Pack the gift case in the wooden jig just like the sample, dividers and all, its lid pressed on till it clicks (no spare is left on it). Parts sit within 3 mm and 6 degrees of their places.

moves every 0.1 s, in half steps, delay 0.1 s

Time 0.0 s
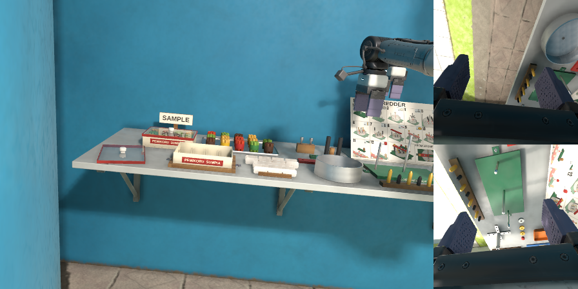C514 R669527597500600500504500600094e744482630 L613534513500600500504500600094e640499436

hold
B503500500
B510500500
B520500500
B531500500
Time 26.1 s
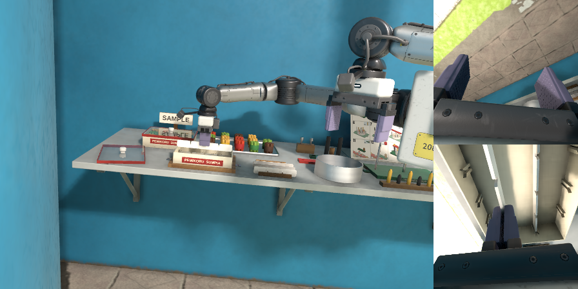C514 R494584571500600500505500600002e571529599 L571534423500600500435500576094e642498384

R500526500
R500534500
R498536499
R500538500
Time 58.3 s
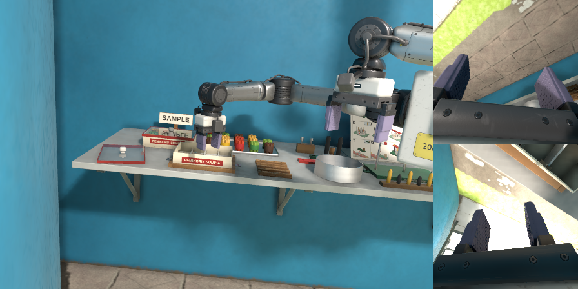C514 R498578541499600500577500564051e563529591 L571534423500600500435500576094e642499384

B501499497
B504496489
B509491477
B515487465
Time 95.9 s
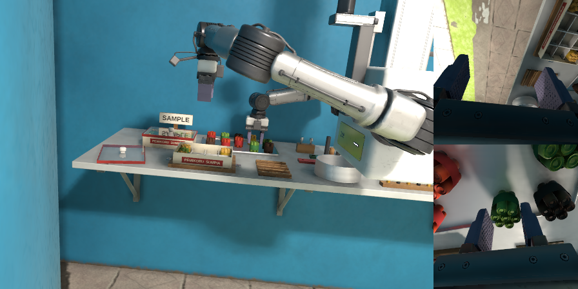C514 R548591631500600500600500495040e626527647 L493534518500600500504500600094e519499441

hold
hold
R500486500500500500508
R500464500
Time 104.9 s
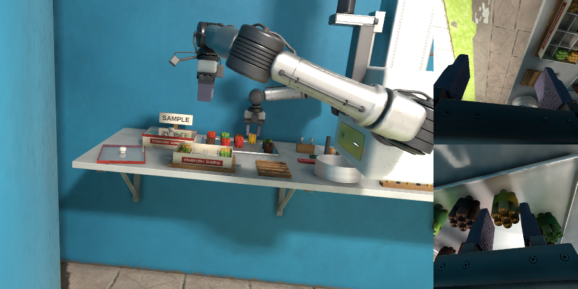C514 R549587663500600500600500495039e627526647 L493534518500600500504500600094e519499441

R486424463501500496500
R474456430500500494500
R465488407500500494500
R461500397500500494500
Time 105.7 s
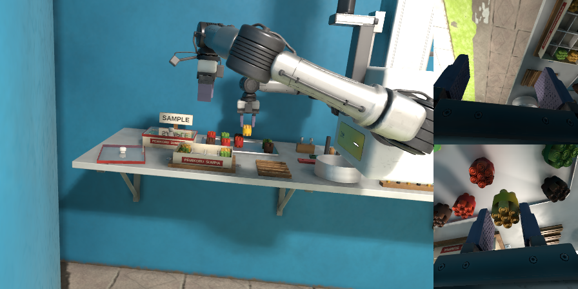C514 R537575632508600500600492495039e612528648 L493534518500600500504500600094e519499442

R460498399499500496500e422508496
R460500399499500496500e417504491 Le500496500
R461500397498500493500
R463500398500500494500
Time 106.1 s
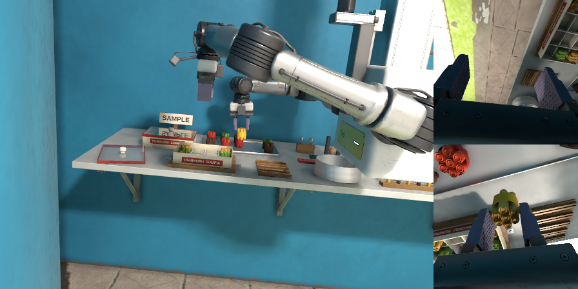C514 R529575611512599500599488495039e595530646 L493534518500600500504500600094e519499441

R462498400500500494500
R461498397499500496500
R462500400499500496500
R462500400500500494500e408502459
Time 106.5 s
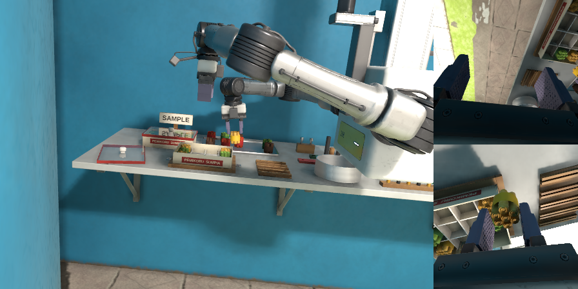C514 R521575590516599500599484495039e575532640 L493534518500600500504500600094e519498441

R462500400498500493500
R462498400497500495500
R470504416499500496500
R479510442
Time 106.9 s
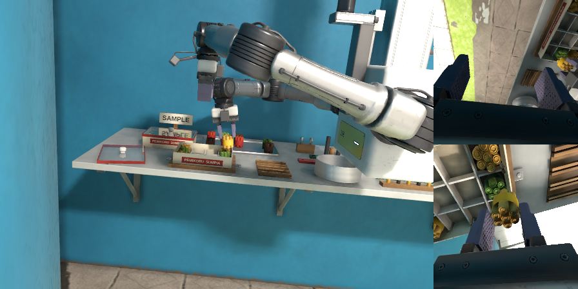C514 R513574570520598499598480495039e557533630 L493534518500600500504500600094e519498441

R488514469
hold
hold
hold
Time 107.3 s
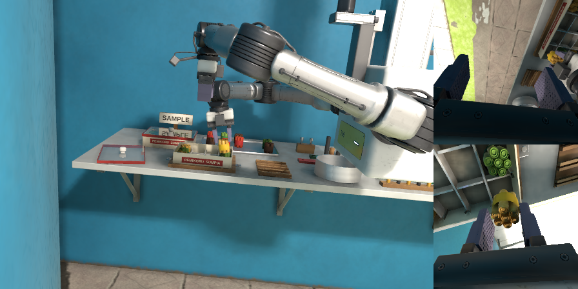C514 R511577564521598500598479495039e554534627 L493534518500600500504500600094e519498441

hold
R500522500
R502544501
R502556499
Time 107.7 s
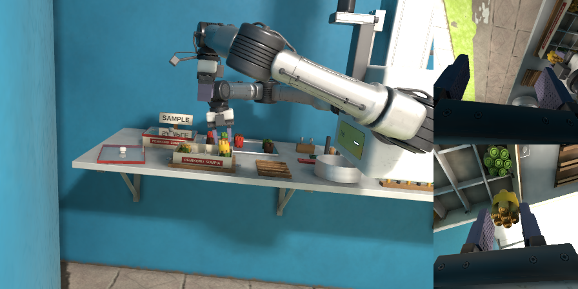C514 R511579564521598499598479495039e554536627 L493534518500600500504500600094e519498441

R502550499
R500542500
R499532502
R499518502
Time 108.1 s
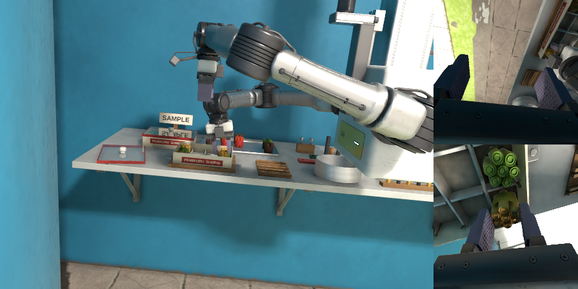C514 R511589564521598499598479495039e554540627 L493534518500600500504500600094e519498441

R500506500
hold
hold
R500500500500500500513
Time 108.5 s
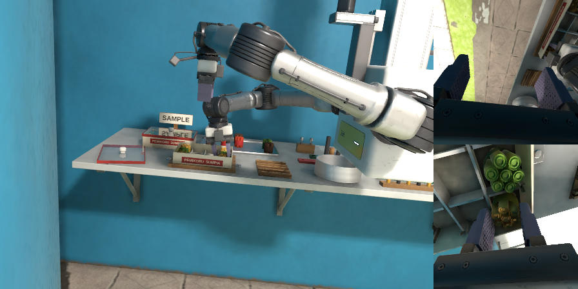C514 R511591564521598499598479495039e554540627 L493534518500600500504500600094e519498441

hold
hold
hold
hold
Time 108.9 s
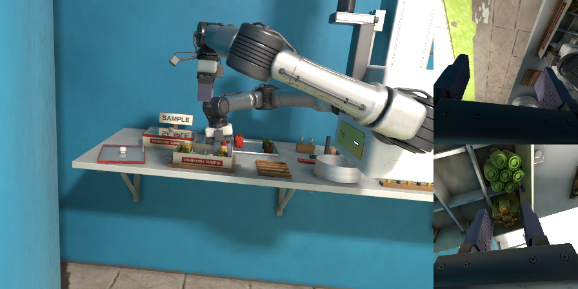C514 R511591564521598499598479495051e554540627 L493534518500600500504500600094e519498441

hold
R504498499e503492505
R513496499
R517496499
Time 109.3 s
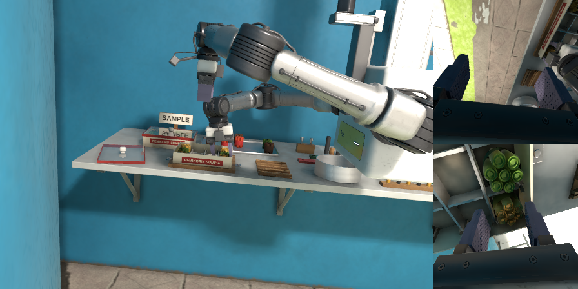C514 R512590564521598499598479495052e555539627 L493534518500600500504500600094e519499441

R516498501
R511494499
R504482499
R503472511499500502500
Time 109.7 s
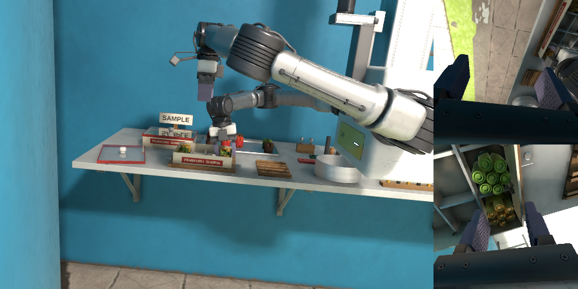C514 R515588564521598499598479495052e556539628 L493534518500600500504500600094e519498441

R507468533499500504500
R515476563500500506500
R522490590500500508500
R528500606502500509500
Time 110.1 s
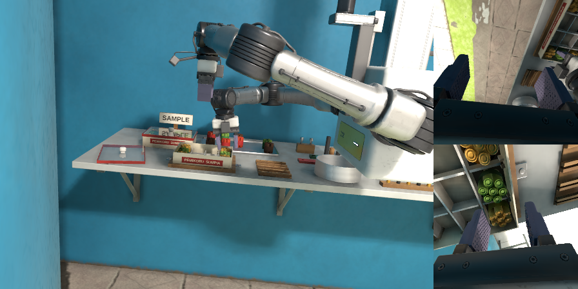C514 R517584575516599499599484495052e566536635 L493534518500600500504500600094e519499441

R528504612502500509500
R528504612502500509500
R526504612499500510500
R529504610499500510500
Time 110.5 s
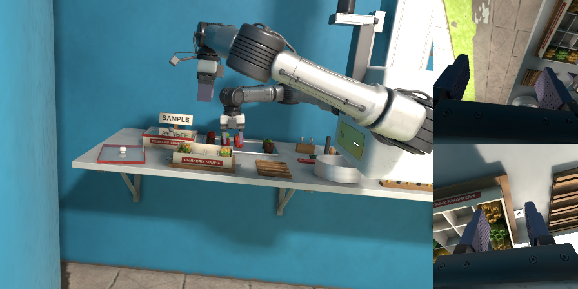C514 R523584598510600499599490495052e586534644 L493534518500600500504500600094e519499441

R529504610502500509500
R527504610502500509500
R527504610502500509500
R525502595502500509500
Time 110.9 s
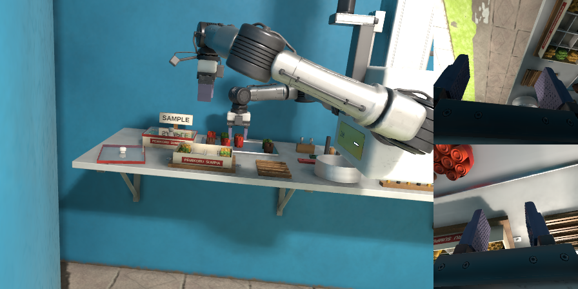C514 R529585621503600500600497495052e604531648 L493534518500600500504500600094e519499441

R519502572
R511500543501502504500
R503500518
hold
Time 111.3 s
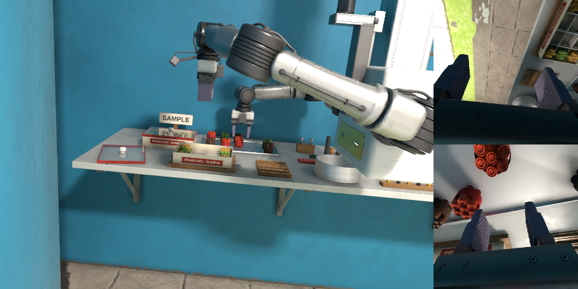C514 R532585631500600500600500495052e611529648 L493534518500600500504500600094e519498441

hold
hold
hold
R483500501
R463500504
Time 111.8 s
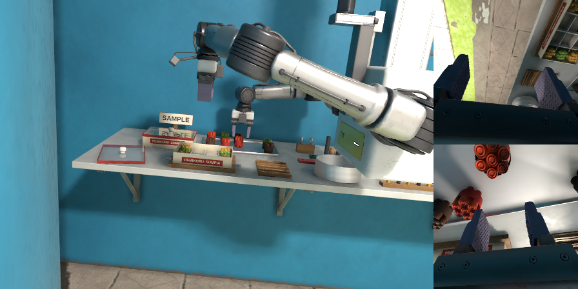C514 R531586631500600500600500494052e610529648 L493534518500600500504500600094e519498441

R441500508500498500500
R433500510
R441500508e445506495
R459500505500500500500e460502495
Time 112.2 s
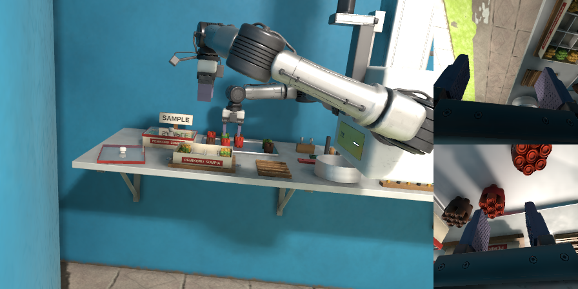C514 R519586633500600500600500495052e599532647 L493534518500600500504500600094e519498441

R480500505e480496498
Re494500498
hold
hold
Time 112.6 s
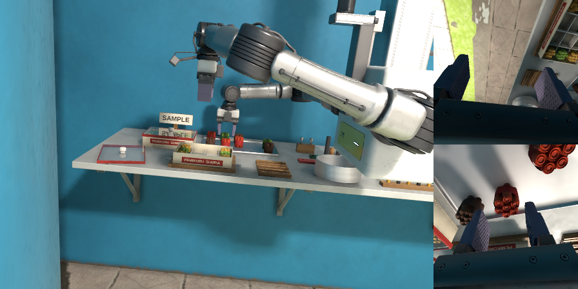C514 R516586634500600500600500495052e596531647 L493534518500600500504500600094e519498441

R501510498
R502522501
R502530501
R502526501
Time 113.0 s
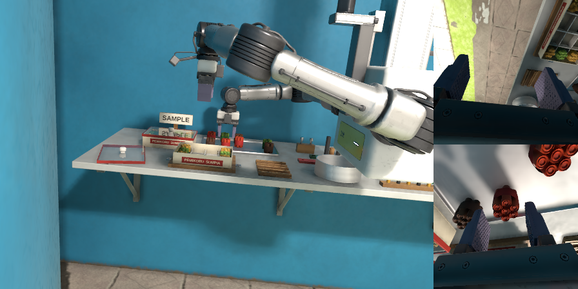C514 R516589634500600500600500495052e596532647 L493534518500600500504500600094e519498441

R500516500
hold
hold
hold
R500500500500500500486
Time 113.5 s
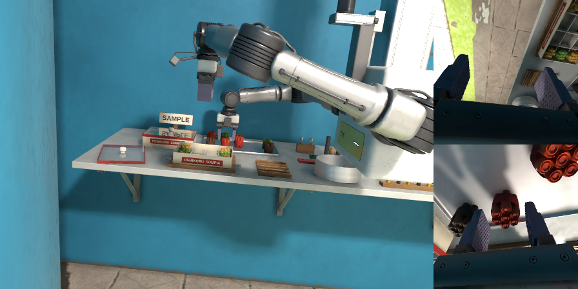C514 R516591634500600500600500495052e596532647 L493534518500600500504500600094e519498441

hold
hold
hold
R500500500500500500495
hold
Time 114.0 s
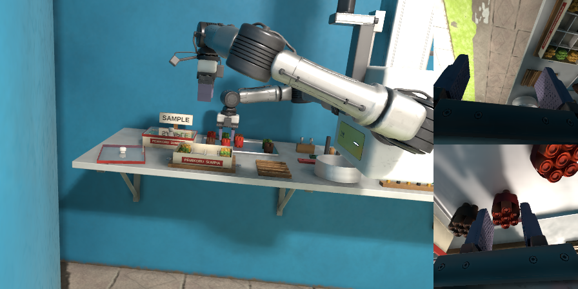C514 R516591634500600500600500495039e596532647 L493534518500600500504500600094e519498441

R500488500
R500468500500500500496
R497442495499500502508
R493420490500500506500
